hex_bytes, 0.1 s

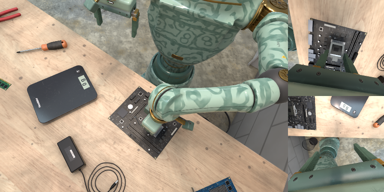R -54 435 434, 0 100 0, -93 0 35, 110. L 80 597 164, -3 100 2, -63 0 -77, 47. Camera 642, 7 91 41, 100 -8 0

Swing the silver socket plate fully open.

8007FF8008008008000008447FD7C7807723806954
